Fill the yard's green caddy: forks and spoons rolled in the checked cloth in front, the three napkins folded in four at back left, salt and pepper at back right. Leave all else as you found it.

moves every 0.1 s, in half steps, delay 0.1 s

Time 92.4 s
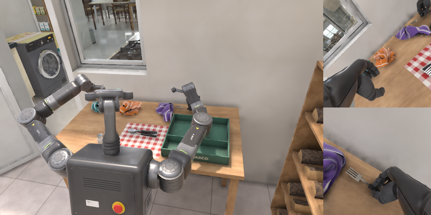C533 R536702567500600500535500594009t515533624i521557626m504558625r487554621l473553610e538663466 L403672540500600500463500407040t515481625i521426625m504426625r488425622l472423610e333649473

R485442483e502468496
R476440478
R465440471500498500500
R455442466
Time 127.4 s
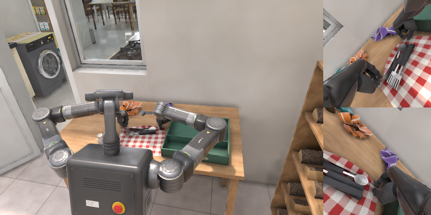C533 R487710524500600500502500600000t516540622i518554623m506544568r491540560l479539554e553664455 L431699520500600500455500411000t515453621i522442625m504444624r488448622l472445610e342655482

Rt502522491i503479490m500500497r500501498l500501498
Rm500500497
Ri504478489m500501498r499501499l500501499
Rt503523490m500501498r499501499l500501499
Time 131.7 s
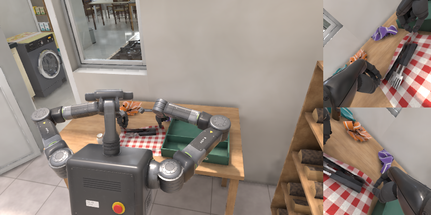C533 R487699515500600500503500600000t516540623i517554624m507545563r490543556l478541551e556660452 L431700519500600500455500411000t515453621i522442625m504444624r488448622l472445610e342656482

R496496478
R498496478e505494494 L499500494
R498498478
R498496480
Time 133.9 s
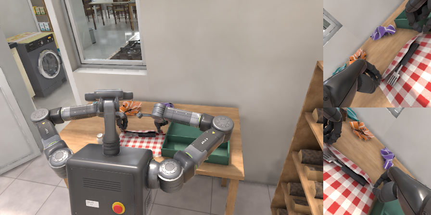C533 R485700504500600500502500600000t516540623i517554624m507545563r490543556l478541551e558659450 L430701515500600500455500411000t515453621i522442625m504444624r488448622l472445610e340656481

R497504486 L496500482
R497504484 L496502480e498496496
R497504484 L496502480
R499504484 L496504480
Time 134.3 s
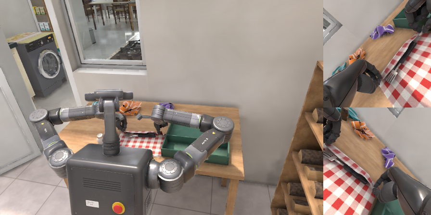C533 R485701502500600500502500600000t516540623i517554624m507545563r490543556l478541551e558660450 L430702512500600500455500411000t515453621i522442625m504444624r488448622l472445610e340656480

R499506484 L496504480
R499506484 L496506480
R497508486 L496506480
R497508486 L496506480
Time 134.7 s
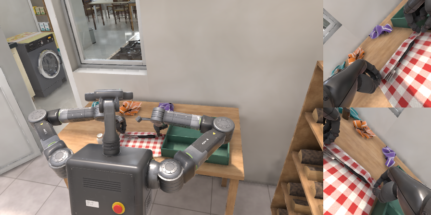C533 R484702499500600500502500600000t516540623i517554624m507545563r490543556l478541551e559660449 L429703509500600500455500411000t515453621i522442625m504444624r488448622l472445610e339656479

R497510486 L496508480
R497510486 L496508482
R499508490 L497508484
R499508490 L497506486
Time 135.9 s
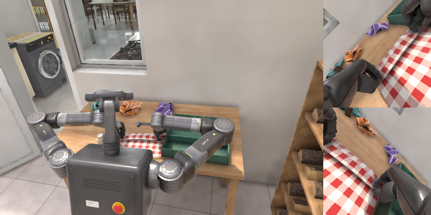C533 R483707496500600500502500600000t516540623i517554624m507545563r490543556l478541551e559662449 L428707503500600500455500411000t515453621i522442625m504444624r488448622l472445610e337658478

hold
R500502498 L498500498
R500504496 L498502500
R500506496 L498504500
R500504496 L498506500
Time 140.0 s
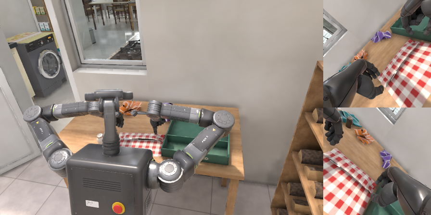C533 R481687492500600500502500600016t515525624i515568626m507544574r490540566l479539560e557651449 L428687500500600500455500411030t515476625i521429626m504434624r488432621l473429609e338649477

Lt501529499i495470497m502518462r502527455l507532469
Lt500524497i496480496m501507466r503516458l505523459
Lt500514497m501502483r501503471l501508467
Lr500500491l500500481
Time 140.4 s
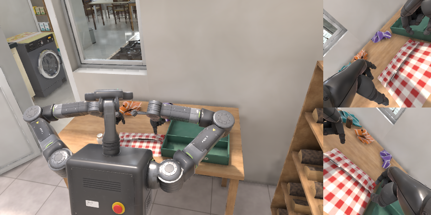C533 R481687492500600500502500600016t515525624i515568626m507544574r490540566l479539560e557651449 L428687500500600500455500411067t515508624i516396624m506456580r490461574l479462572e338649477

Lm500500496r500500498
Lt500498501i500507502m500499497r500499497l501500496
L502500500t500493501i500513501
L504500500500502500500t500488501i500516501l500500499
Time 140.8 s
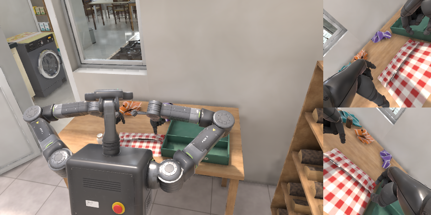C533 R481687492500600500502500600016t515525624i515568626m507544574r490540566l479539560e557651449 L428688500500600500455500411066t515510624i515402626m506456574r490460567l479461560e338649477

L506502501t500487501i500512500
L508502501502504500500i500511500e502496502
Re500494498 L510504501t500495499i500512500
L510504501500504500500t500497498i500512500
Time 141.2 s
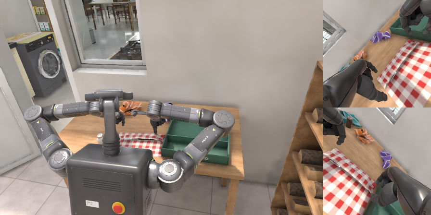C533 R481688492500600500502500600016t515525624i515568626m507544574r490540566l479539560e557652449 L429688501500600500454500411045t515497626i515416625m506456574r490460566l479461559e338649478

L510504503500504500500t500492499i500512500
L512508503500504500500t500489500i500512500
L512508503500504500500t500488500i500507500
Rt500502500i500498500 L512508503500506500500t500489500i500505500
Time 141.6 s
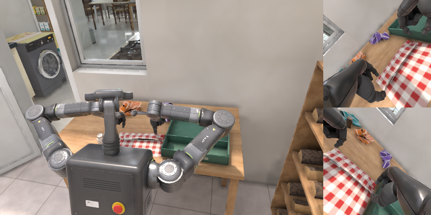C533 R481687492500600500502500600016t515525624i515568626m507544574r490540566l479539560e557651449 L432690502500600500451500413026t515486624i515432626m506456574r490460566l479461559e340649479

R498500500t500504499i500496499l500500499 L512510503500506500500t500490500i500503500
R496502502500496500500t501512497i501488497m500500498r500501498l500500498 L512510503500506500500t500489500
R494504504500494500500t500503500i500497500m500500501r500501500l500500499 L512510503500506500500t500499499i500504499
R493506507500492500500t501507499i501493499m499500500r500500499 L512512503500506500500t501491498i502512497m500500498r500500498l500500499
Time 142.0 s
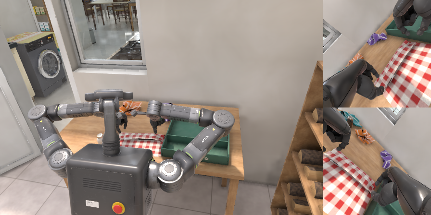C533 R481688492500600500500500600004t516533623i516560624m507544573r490541565l479539559e557651449 L434692503500600500448500415014t515475624i515436625m506456574r490460566l479461559e342650480

R491508509502492500500t499495502i499504502m499500502r500500501l500500501 L512514501500506500500t500497500i499500500m499500500r499500500l500500501
R491512511502490500500t500502500i500497499m499500500 L510514501502506500500i499497501m500500501l500500501
R491514511500490500500t499496501i499504501m500500501 L510512503502506500500t500501501i499495501r500500501l500500501
R491516509500490500500 L508512501500506500500t500499500i500497500
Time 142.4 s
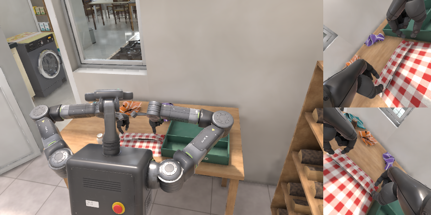C533 R479691494500600500494500600005t515532624i516560624m506544574r490541566l479539560e557653450 L436695503500600500444500417010t515472624i515437625m506456575r490460566l478461560e343652482

R491516509500488502500i499504501 L508514501
R491518509500488502500 L508514501500504498500
R493520509500488500500 L508514501500506498500
R493520507500488500500 L506514501500506500500
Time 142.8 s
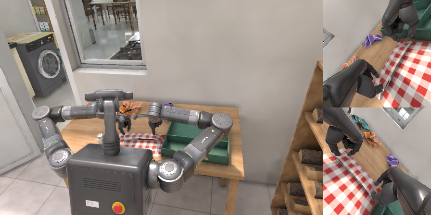C533 R477694497500600500487500599009t515529624i515564625m506544575r490541566l479539560e557656451 L438698504500600500441500419010t515471624i516436625m506456575r490460566l478461560e343654482

R494522504502488500500 L504514500500506500500
R496522504500488500500 L504512500
R496520502500490500500 L502512500502504500500
R498518502500490500500 L502512498502504500500
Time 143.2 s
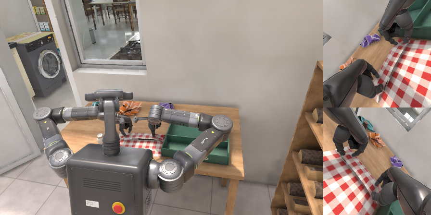C533 R476699498500600500479501598009t515529624i515564625m506544575r490541566l479539560e557659451 L438701504500600500439500421010t515471624i516436625m506456575r490460566l478461560e344655483

R498518500502490500500 L502512498500504500500
R498516500500490500500 L502508498500504500500
R498512498 L500506500
R500510498500496500500 L500504498500502500500
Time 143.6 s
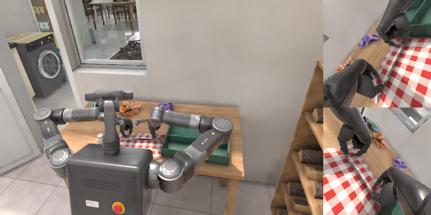C533 R476702498500600500473500596009t515529624i515564625m506544575r490541566l479539560e558661451 L439703504500600500437500422010t515471624i516436625m506456575r490460566l478461560e343656483

L500502498
L500500498
R500498498500498502500
hold
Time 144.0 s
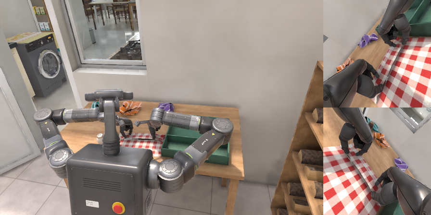C533 R476703498500600500472500596009t515529624i515564625m506544575r490541566l479539560e558663450 L438704504500600500436500423010t515471624i516436625m506456575r490460566l478461560e343657483

hold
hold
R500502500 L500500498
R500504498 L500504498
R499504494 L499504494
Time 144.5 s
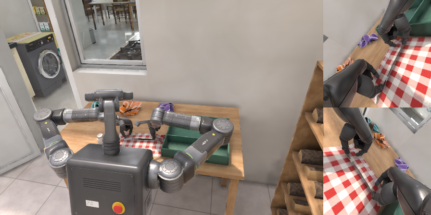C533 R476704498500600500471500596009t515529624i515564625m506544575r490541566l479539560e558663450 L438705504500600500437500423010t515471624i516436625m506456575r490460566l478461560e343657483

R499502490 L499502490
R499500488 L499498488
R499498488 L497498488
R499498488 L497498488
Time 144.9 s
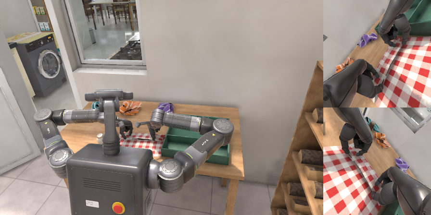C533 R475704497500600500471500596009t515529624i515564625m506544575r490541566l479539560e558663450 L438705503500600500437500423010t515471624i516436625m506456575r490460566l478461560e343658483

R497498488 L497498488
R497498488 L499498488
R497498488 L499498488
R499498488 L499498488
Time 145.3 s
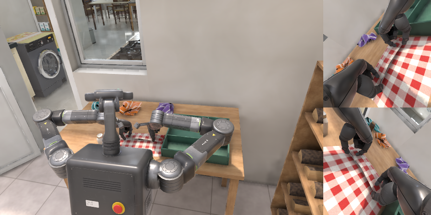C533 R475704495500600500472500596009t515529624i515564625m506544575r490541566l479539560e559663450 L438705501500600500437500423010t515471624i516436625m506456575r490460566l478461560e342658482

R499498488 L497498488
hold
hold
R500498498
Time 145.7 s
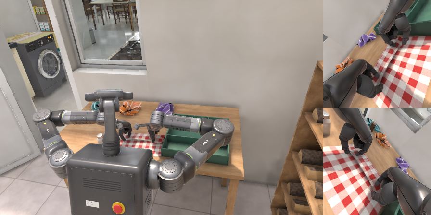C533 R475704493500600500471500596009t515529624i515564625m506544575r490541566l479539560e559663449 L437705500500600500437500423010t515471624i516436625m506456575r490460566l478461560e342658482

L502498498
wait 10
R499500494e498496500 L499498494
R497500490e500494500 L497500490
R497502486 L497500488
R497502486 L497502486e498496498
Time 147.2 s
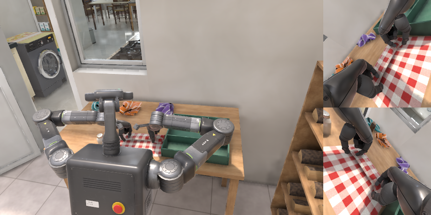C533 R474705492500600500472500596009t515529624i515564625m506544575r490541566l479539560e559663449 L437705499500600500437500423010t515471624i516435625m506456575r490460566l478461560e342658482

R499504488 L499504488
R499506490 L499504488
R499506490 L499506488
R499508490 L497506488
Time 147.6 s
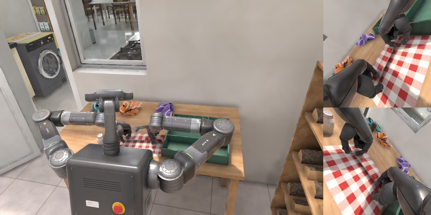C533 R474706490500600500472500596009t515529624i515564625m506544575r490541566l479539560e559663449 L437706497500600500437500423010t515471624i516435625m506456575r490460566l478461560e342657482

R499508490 L497508490
R499508490 L499506492
R498504494
L500500496
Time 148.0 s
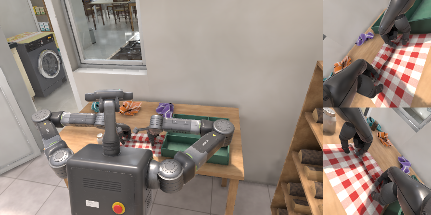C533 R474708489500600500471500596009t515529624i515564625m506544575r490541566l479539560e559664449 L436708495500600500437500423010t515471624i516435625m506456575r490460566l478461560e341658482

hold
hold
hold
hold
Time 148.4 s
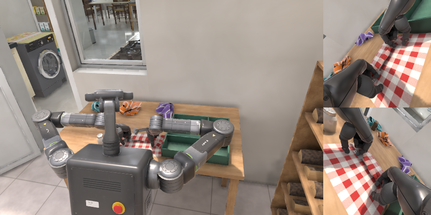C533 R474708489500600500471500596009t515529624i515564625m506544575r490541566l479539560e559664449 L436708495500600500437500423010t515471624i516435625m506456575r490460566l478461560e341658482

hold
hold
hold
R502494498 L500492498
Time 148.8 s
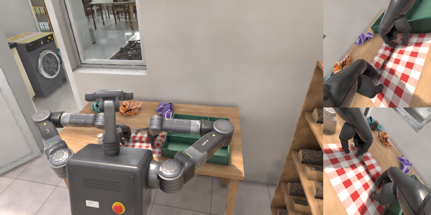C533 R474708489500600500471500596009t515529624i515564625m506544575r490541566l479539560e559664449 L436708495500600500437500423010t515471624i516435625m506456575r490460566l478461560e341658482

R502490498 L500488498
R500484498 L500482498
R500482496 L500480498
R500480496 L500478496
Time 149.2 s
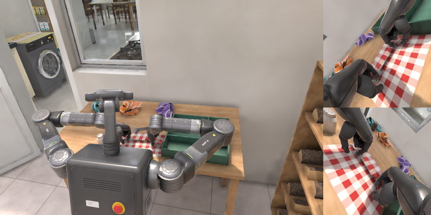C533 R474706489500600500471500596009t515529624i515564625m506544575r490541566l479539560e559664449 L436706495500600500437500423010t515471624i516435625m506456575r490460566l478461560e341658482

R499478494 L498476494500504500500
R499476494500492500500 L497472490500514500500
R499474492500482500500 L495470488500524500500
R499472490502472500500 L493470485500530500500
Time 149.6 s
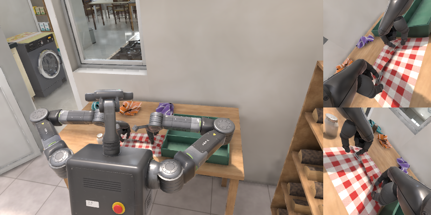C533 R474702488500600500467500594009t515529624i515564625m506544575r490541566l479539560e560661448 L436701494500600500431500428010t515471624i516435625m506456575r490460566l478461560e339656480

R499472486500468500500 L493472483500534500500
R498474482500466500500 L490474479500534500500e476492478
R498476478500464500500 L488476475500536500500
R498478476500464500500 L488480473500538500500
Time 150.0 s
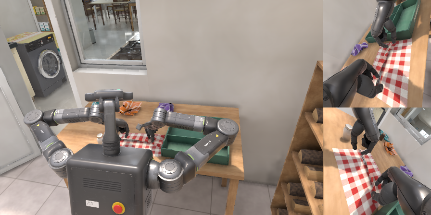C533 R473697485500600500447500585009t515529624i515564625m506544575r490541566l479539560e563660445 L434696490500600500416500445010t515471624i516435625m506456575r490460566l478461560e335654476

R498482472500462500500e514496481 L485484469500538500500
R497486470500462500500 L485490469500538500500
R497490470500462500500 L485494467500538500500
R495494468500462500500 L485502467500538500500
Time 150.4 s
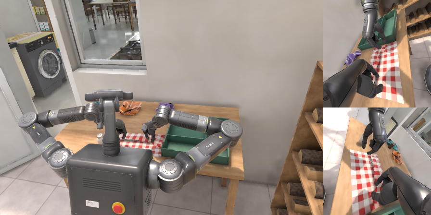C533 R473694480500600500427500569009t515529624i515564625m506544575r490541566l479539560e565660441 L431694484500600500405500468010t515471624i516435625m506456575r490460566l478461560e331656472

R495500468500462500500 L485508469500536500500
R497506468500464500500 L486512471498536500500
R497510470498464500500 L488514475498536500500
R498514476498466500500 L490518479500534500500
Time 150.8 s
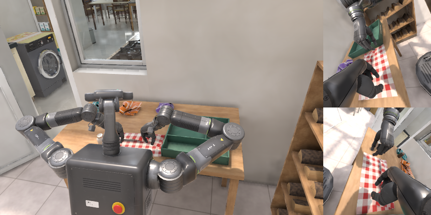C533 R472695475500600501414500551009t515529624i515564625m506544575r490541566l479539560e566662440 L429696479500600500401500489010t515471624i516435625m506456575r490460566l478461560e328659470

R498518480498466500500 L493520483500530500500
R498520482500468502500 L493522487500526500500
R499520484500470502500 L495522488500522500500
R499520488500476500500 L497520492500514500500
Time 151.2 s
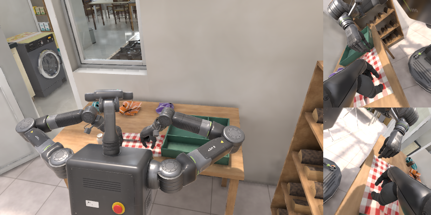C533 R472699471500600500404500529009t515529624i515564625m506544575r490541566l479539560e567667439 L427701476500600500401500510010t515471624i516435625m506456575r490460566l478461560e327662469

R499518492500480500500 L499518494e500502500
R499518494 L500516496
R500516496500496500500 L500512496
R502514496 L500506498
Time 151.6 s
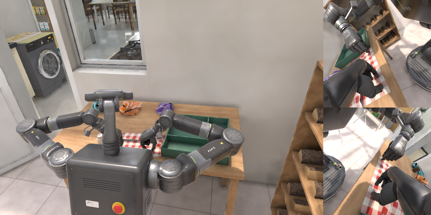C533 R472703470500600500402500520009t515529624i515564625m506544575r490541566l479539560e567670440 L427704476500600500401500513010t515471624i516435625m506456575r490460566l478461560e327663469

R500510498e502500498
hold
L500498498
hold
